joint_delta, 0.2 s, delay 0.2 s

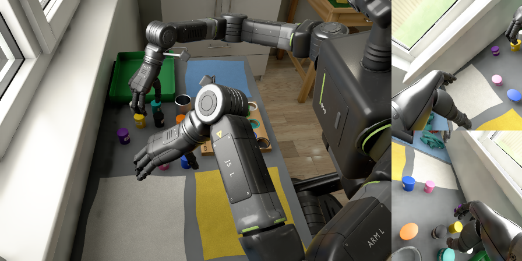R joints 89 41 -66 85 87 -68 -13, 611 -153 90, -1 0 -100, 59 81 0, 54, tips 15 12 124, 23 81 125, 7 81 125, -10 40 66, -21 40 59. L joints 100 41 -67 115 62 -97 66, 529 144 177, 0 0 -100, -100 0 0, 96, tips 15 12 123, 21 -106 124, 4 -106 125, -13 -107 122, -28 -104 102. Torso joints 152. Base. Camera 476 502 687, -1 -67 -74, -100 1 0

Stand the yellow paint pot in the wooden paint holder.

R496451496409473524487501t500500500i500500500m500500500r500500500l500500500
